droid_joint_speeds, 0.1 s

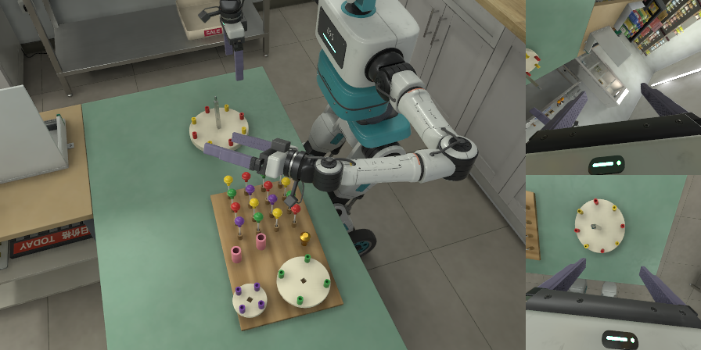R joints 111 31 -89 100 -71 98 -110, 427 -110 231, 0 0 -100, 0 -100 0, 128. L joints -2 96 5 100 -4 32 -113, 562 346 367, 74 -66 -7, 59 60 54, 128. Torso joints 321. Base. Camera 676 1048 1148, -18 -59 -79, -96 29 0

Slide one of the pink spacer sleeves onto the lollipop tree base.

[0.00, 0.00, 0.00, 0.00, 0.00, 0.00, 0.00, 0.00, 0.02, -0.55, -0.17, -0.25, 1.24, -1.01, 0.48, 0.00, -0.002, 0.000, 0.000, 0.00]
